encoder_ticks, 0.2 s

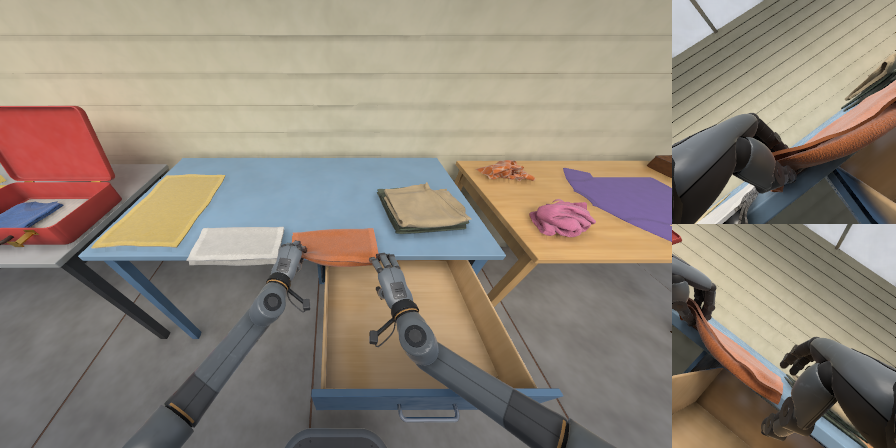R joints -2 46 -45 107 -76 -37 114, 519 -124 851, 73 13 -68, 67 12 74, 74, tips 17 2 123, 28 92 125, 6 92 125, -17 92 121. L joints -1 22 -25 89 -99 -14 122, 607 112 844, 75 -15 -65, -64 11 -76, 6, tips 16 -33 125, 24 -55 126, 6 -56 127, -13 -49 122. Torso joints 658. Base. Head 0 43. Camera 133 0 1418, 73 0 -68, 0 -100 0
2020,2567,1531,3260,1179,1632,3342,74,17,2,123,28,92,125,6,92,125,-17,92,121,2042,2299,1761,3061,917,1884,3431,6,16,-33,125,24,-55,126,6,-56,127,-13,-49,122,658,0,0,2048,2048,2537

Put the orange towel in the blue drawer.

2025,2563,1531,3250,1172,1633,3350,74,17,2,123,27,92,125,6,92,125,-17,92,121,2042,2299,1761,3060,917,1885,3431,0,20,-67,111,22,-36,117,6,-42,120,-13,-49,121,658,0,0,2048,2048,2537
